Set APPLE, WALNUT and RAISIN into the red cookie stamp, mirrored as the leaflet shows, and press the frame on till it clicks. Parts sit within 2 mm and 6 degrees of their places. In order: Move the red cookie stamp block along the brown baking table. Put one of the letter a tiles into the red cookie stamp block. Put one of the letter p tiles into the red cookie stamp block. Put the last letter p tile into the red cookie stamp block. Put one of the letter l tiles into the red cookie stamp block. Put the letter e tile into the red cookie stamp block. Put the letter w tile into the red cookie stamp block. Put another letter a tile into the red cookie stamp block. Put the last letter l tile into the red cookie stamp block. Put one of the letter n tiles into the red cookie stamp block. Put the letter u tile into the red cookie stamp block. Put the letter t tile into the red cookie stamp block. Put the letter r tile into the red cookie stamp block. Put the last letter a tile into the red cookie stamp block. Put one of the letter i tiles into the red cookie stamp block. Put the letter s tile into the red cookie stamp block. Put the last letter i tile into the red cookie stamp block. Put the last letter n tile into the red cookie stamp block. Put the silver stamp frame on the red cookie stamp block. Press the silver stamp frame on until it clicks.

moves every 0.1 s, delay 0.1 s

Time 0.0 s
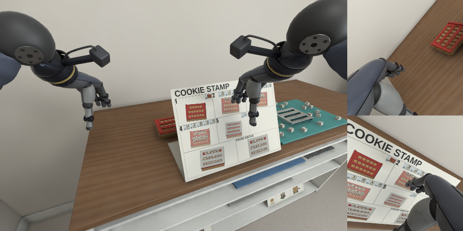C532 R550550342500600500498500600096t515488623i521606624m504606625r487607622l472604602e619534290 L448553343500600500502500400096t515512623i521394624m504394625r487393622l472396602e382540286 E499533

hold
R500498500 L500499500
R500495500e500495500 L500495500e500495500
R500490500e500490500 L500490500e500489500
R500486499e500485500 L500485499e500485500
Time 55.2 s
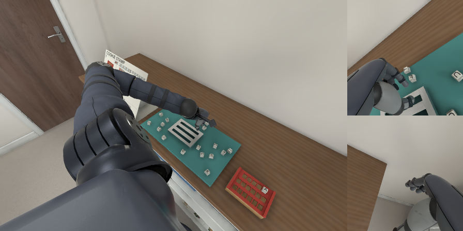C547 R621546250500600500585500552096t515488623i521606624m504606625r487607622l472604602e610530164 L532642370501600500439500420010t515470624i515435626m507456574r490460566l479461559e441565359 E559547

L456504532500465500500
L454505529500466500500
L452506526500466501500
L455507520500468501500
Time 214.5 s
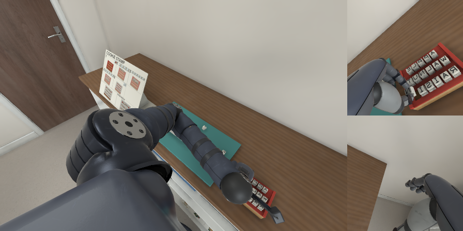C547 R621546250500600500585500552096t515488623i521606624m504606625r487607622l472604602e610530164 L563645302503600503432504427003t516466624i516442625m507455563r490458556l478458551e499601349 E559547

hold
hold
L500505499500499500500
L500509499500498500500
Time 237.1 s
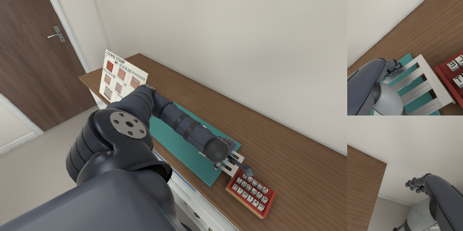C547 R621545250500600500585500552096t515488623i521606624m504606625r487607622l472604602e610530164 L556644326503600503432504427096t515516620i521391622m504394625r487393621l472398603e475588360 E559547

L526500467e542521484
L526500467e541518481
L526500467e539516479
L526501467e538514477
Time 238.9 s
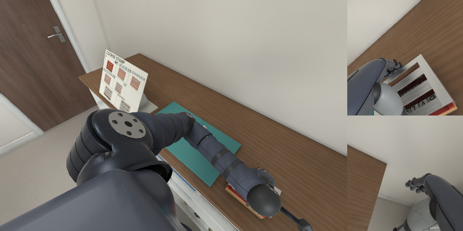C547 R621545250500600500585500552096t515488623i521606624m504606625r487607622l472604602e610530164 L580649297505600505431507428096t515516620i521391622m504394625r487393621l472398603e510605340 E559547

L500506500
L500505500t498498500r501502501
L500504500
L499504500
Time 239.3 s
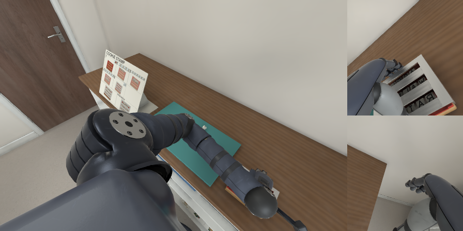C547 R621545250500600500585500552096t515488623i521606624m504606625r487607622l472604602e610530164 L580652297505600506431508428096t515516620i521391622m504394625r487393621l472398603e510606340 E559547

L499504500
L500504501
L501503501
L500503500
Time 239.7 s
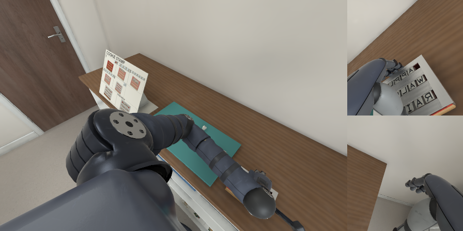C547 R621545250500600500585500552096t515488623i521606624m504606625r487607622l472604602e610530164 L580653297505600506431508428096t514516620i521391622m504394625r488393622l472398603e509606340 E559547

Lt500497502
hold
L500500500
hold
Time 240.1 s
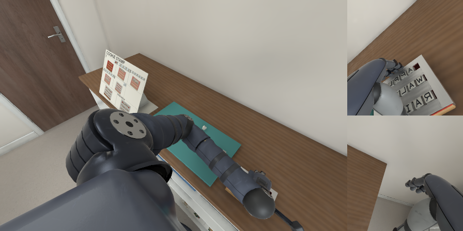C547 R621545250500600500585500552096t515488623i521606624m504606625r487607622l472604602e610530164 L580654297505600506431508428096t514517620i521391622m504393624r488393622l472398603e509607340 E559547

L500500500t501497501i500502501r500501500
Lt500499500i500501500m500501500r500501500
Lt500501500i500500499m500499500r500499500l500499500
Lt499503499i500498499m500498499r500498499l500498499
Lt500504498i500496498m500496498r500497498l500497498
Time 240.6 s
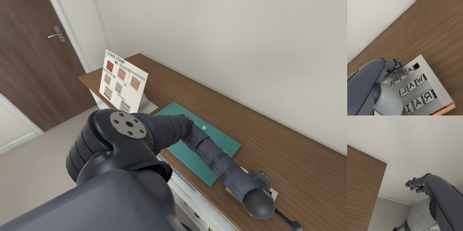C547 R621545250500600500585500552096t515488623i521606624m504606625r487607622l472604602e610530164 L580654297505600506431508428096t515519620i521390621m504392624r488391621l472398604e509607340 E559547

Lt498504497i500495497m500495497r500496497l500496497
Lt500505496i500495496m500492494r500492495l501491494
Lt500503497i500496497m500493495r500492495
Lt501501499m500495497r500494496
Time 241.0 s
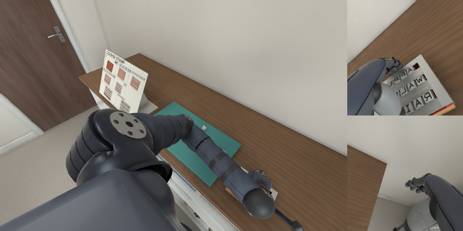C547 R621545250500600500585500552096t515488623i521606624m504606625r487607622l472604602e610530164 L580654297505600506431508428096t514524617i521385618m504385620r488385617l473393600e509607340 E559547

Lt501500500l499495496
L500499500i500499500l499495496
L500494500497500503500
L501488501494500505500e503492506
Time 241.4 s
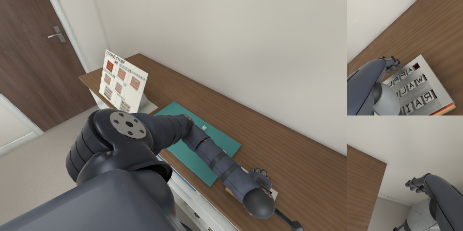C547 R621545250500600500585500552096t515488623i521606624m504606625r487607622l472604602e610530164 L580654297504600505431507428096t515524616i521382617m504382618r488381614l472386595e509607340 E559547

L501483501496500504500e505490506
L500481501
L499487500
hold
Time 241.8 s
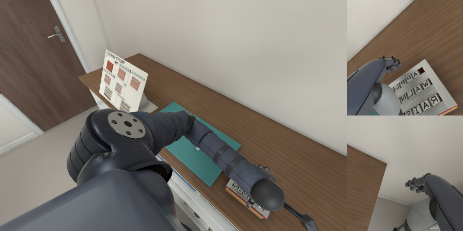C547 R621546250500600500585500552096t515488623i521606624m504606625r487607622l472604602e610530163 L580647297500600500431500428096t515524616i521382617m504382618r488381614l472384594e511604341 E559547

hold
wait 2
Lt518489505i500496498m500498500
Lt547463503i502490494m500492499r499495498l499500500
Lt562432489i503484490m500476493r497486493l496498498
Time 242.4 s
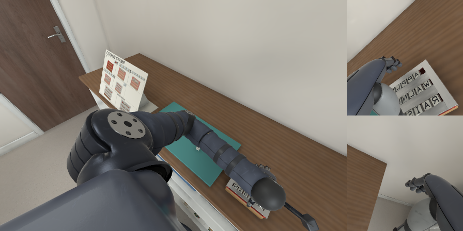C547 R621546250500600500585500552096t515488623i521606624m504606625r487607622l472604602e610530164 L580646297500600500431500428096t518523617i522382617m504381618r488381614l472384594e511603342 E559547

Lt546410468i504482486m500470486r496482490l493498497
Lt503408455i503487489r496483489l491495494
Lt478435467i502493493r497490491l492495494
Lt479469484i501496496m501496497r499493493
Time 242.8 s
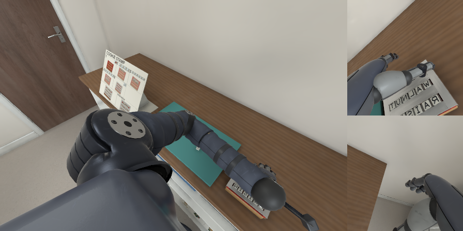C547 R621546250500600500585500552096t515488623i521606624m504606625r487607622l472604602e610530164 L580646297500600500431500428060t583431592i525362603m504351606r484363605l466384594e511603342 E559547

Lt490495500i497508508m500505505r500498498
Lt494514511i491537525m499543522r500518513l499505503
L500500500t486528514i490571528m500591508r504572518l505539514
Lt474539507i495579515m502596470r507598484l513572495
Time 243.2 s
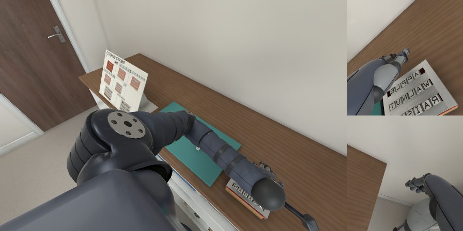C547 R621546250500600500585500552096t515488623i521606624m504606625r487607622l472604602e610530164 L580646297500600500431500428024t560403581i522370610m504360614r483360603l461383592e511603342 E559547

Lt468541495i499554502m503562450r507578456l515570465
Li501523497r504534454l505539456
Lt486518494i500506499l504509474
Lt495506497i500503499m500501496r500501493l504500493
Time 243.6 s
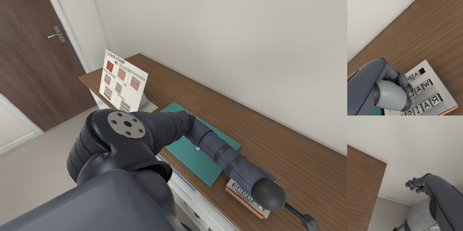C547 R621546250500600500585500552096t515488623i521606624m504606625r487607622l472604602e610530164 L580646297500600500431500428000t528449584i516446626m506456578r490460576l474462570e511603342 E559547

L500500502t496503498i501506498r500500495l502499496
L499501510r500499496
L499503518t499501499i500500501
L499506513t499500500i499498501
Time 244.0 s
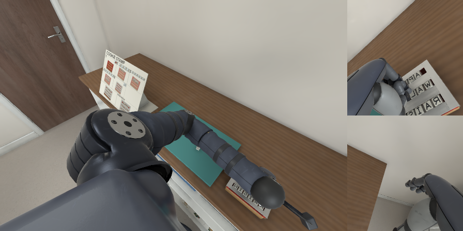C547 R621546250500600500585500552096t515488623i521606624m504606625r487607622l472604602e610530164 L580647299500600501431500428000t522456580i518454624m506457575r490460567l478461560e510603343 E559547

L499508505
L500508500
L500507499
L500509499i500501500
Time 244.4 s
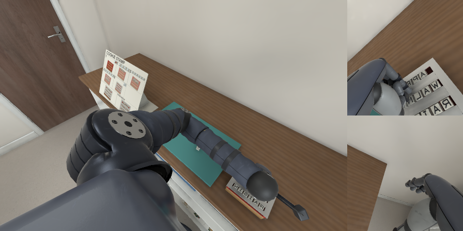C547 R621546250500600500585500552096t515488623i521606624m504606625r487607622l472604602e611530163 L580649303500600501431500428000t521456580i517453624m506457575r490460566l478461560e507603344 E559547

L500513499
L499516498i500498501
L498517497i500498501
L498517496
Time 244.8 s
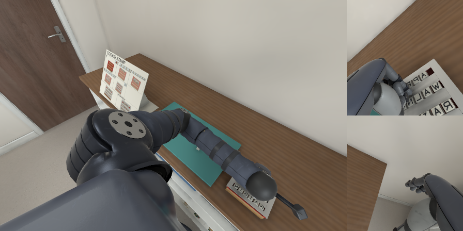C547 R621545250500600500585500552096t515488623i521606624m504606625r487607622l472604602e611530164 L581650304502600501431502428000t521456580i518456623m506457574r490460566l478461560e508603344 E559547

Li499495502
Li499495502
hold
L498515496i499493502
L499505498e502498502
L500493501
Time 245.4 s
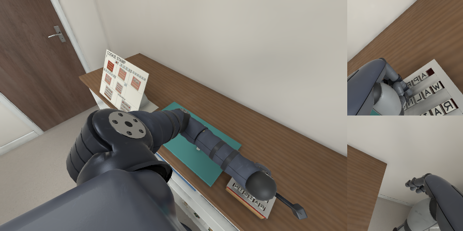C547 R621545250500600500585500552096t515488623i521606624m504606625r487607622l472604602e611530164 L581650304502600501431502428000t521456580i518456623m506457574r490460566l478461560e508604344 E559547

L498481505i499494502
L494473508i499496501
L487472511i500498501
L484473514i500501500
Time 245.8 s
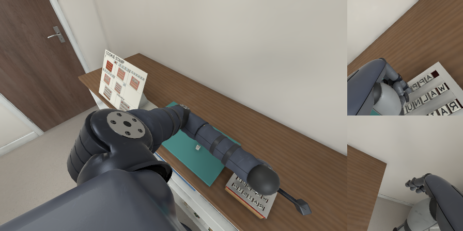C547 R621545250500600500585500552096t515488623i521606624m504606625r487607622l472604602e610530164 L578643305500600500431500428000t521456580i517451625m506457574r490460566l478461560e506600347 E559547

L484474516e486484517
L485475516e486483516
L488480512e488487512
L491486508
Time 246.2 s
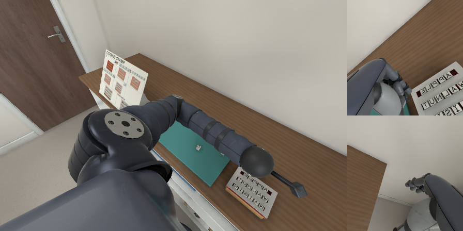C547 R621545250500600500585500552096t515488623i521606624m504606625r487607622l472604602e610530164 L572631312500600500431500428000t521456580i517453624m506457574r490460566l478461560e501594354 E559547

L495492504500500500500
L499498501
hold
hold
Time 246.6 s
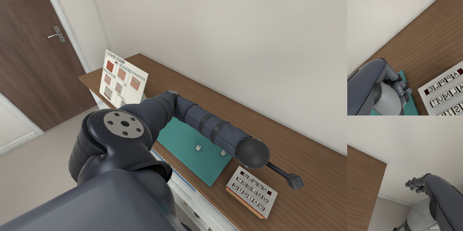C547 R621546250500600500585500552096t515488623i521606624m504606625r487607622l472604602e611530164 L569627314500600500431500428000t521456580i517453624m506457574r490460566l478461560e498591356 E559547

hold
Lt500499507i499490503m500500504r500501501
Lt499507527i497471505m499495522r500502513l500502505
Lt496530542i499455503m498472544r499493537l500500526
